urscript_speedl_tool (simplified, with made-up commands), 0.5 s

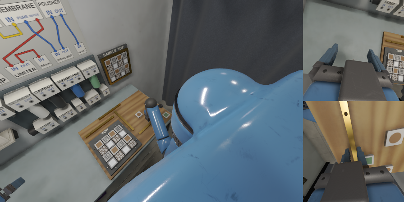R -4 768 425, 0 100 0, -72 0 70, 24. L -563 552 -5, -44 80 41, 68 0 74, 94. Base. Camera 821, 0 77 63, 100 0 0

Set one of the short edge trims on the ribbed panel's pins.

right: speedl(in_tool([-0.001, 0.001, 0.026, 0.00, 0.00, 0.00]), a=5)
right: rq_move(190)
left: speedl(in_tool([0.000, 0.000, 0.000, 0.00, 0.00, 0.00]), a=5)
left: rq_move(0)
set_base([0.000, 0.000, 0.000])
